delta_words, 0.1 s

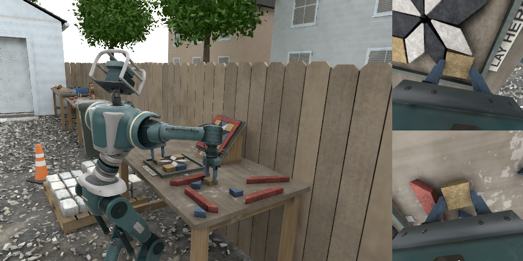R 101 586 1361, 1 100 0, 55 -1 -83, 58. L -229 573 1633, 8 100 6, -86 10 -51, 58. Base. Camera 623, 1 23 97, 100 -3 0

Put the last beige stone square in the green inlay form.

R right 0 close 10 L right 0 tipaway 0 close 10 B500500500
